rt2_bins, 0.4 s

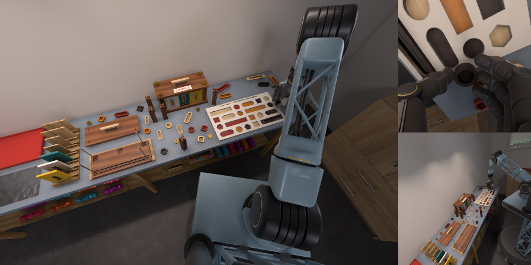R 786 -207 851, 1 0 -100, 100 -4 1, 37, tips 0 -29 175, 30 24 177, 0 31 178, -30 25 177. Base. Camera 5 213 1722, 48 7 -87, 14 -99 0

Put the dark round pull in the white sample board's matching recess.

0 138 150 116 128 127 125 218 128 128 128 128 128 128 128 128 128 128 128 128 128 128 128
